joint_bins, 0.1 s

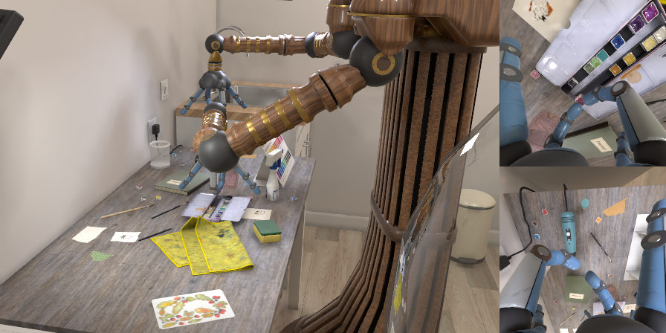R joints 87 82 -91 96 81 -90 -114, 561 -661 214, 0 0 -100, -55 84 0, 21, tips 0 -20 163, 144 0 160, 0 20 163, -146 0 157. L joints 6 57 -90 95 59 -87 -11, 500 -205 44, -4 -11 -99, 15 98 -11, 9, tips 0 14 163, 136 0 165, 0 -15 164, -135 0 167. Torso joints 346. Base. Camera 342 1566 749, 3 -95 -33, -100 -4 3

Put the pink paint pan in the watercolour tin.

128 128 128 128 128 128 128 27 128 128 128 128 128 128 128 128 128 128 128 128 128 128 128 127 128 128 128 7 128 128 128 128 128 128 128 128 128 128 128 128 128 128 128 128
